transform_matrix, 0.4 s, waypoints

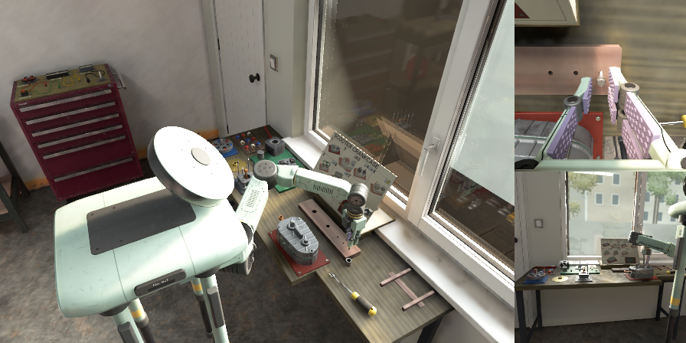R 734 8 76, 0 0 -100, 1 -100 0, 20. Base. Camera -6 -764 1209, 32 73 -60, 90 -43 -4
matrix: 1.000 0.008 0.001 0.734 0.008 -1.000 0.002 0.008 0.001 -0.002 -1.000 0.076; gripper: 0.020
base: 0.000 0.000 0.000

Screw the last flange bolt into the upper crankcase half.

matrix: 1.000 0.006 0.002 0.734 0.006 -1.000 0.001 0.008 0.002 -0.001 -1.000 0.067
